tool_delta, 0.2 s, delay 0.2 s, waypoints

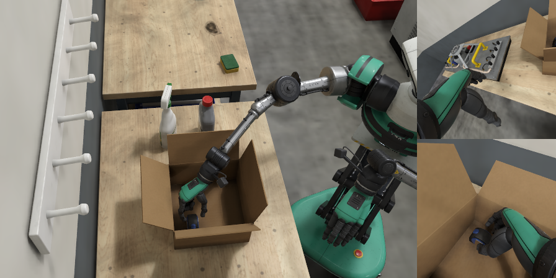R -6 1289 672, 10 91 -40, -96 -2 -28, 31, tips 15 15 124, 15 79 126, 6 44 74, -10 40 66, -22 39 60. L 402 1080 550, 0 100 0, 61 0 79, 96, tips 15 12 123, 21 -106 124, 4 -106 125, -13 -107 122, -28 -104 102. Camera 1376, 3 79 61, 100 -4 0

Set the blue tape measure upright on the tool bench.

R491503529501499499491t500506500i500491500m500500500r500500501l500500500 L500500500
